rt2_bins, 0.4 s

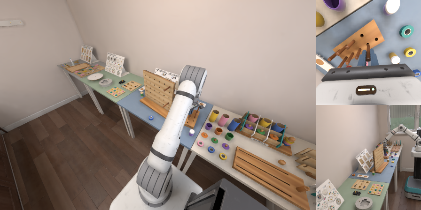R 156 -588 113, -2 -2 -100, 32 95 -2, 11. Base. Head -51 42. Camera -25 84 790, 47 -57 -67, -78 -63 0

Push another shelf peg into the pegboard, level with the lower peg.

0 166 165 165 84 160 117 255 128 128 128 128 128
